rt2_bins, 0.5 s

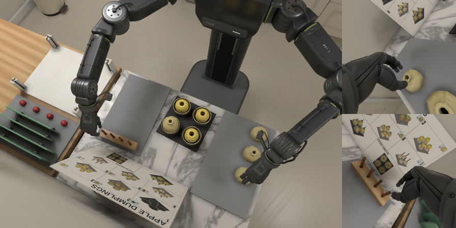R 716 -288 111, 0 0 -100, 94 35 0, 9, tips 13 24 104, 13 55 106, 6 36 62, -9 34 55, -18 33 50. L 617 307 85, 0 0 -100, -94 34 0, 32, tips 12 -17 104, 20 -62 105, 5 -62 105, -9 -34 55, -18 -33 50. Base. Camera 839 145 1017, -31 -20 -93, -44 90 -5

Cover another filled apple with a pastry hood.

0 128 128 128 128 128 128 227 128 128 128 128 128 128 128 128 128 128 128 128 128 128 128 128 127 128 128 128 128 155 128 128 128 128 128 128 128 128 128 128 128 128 128 128 128 128 128 128
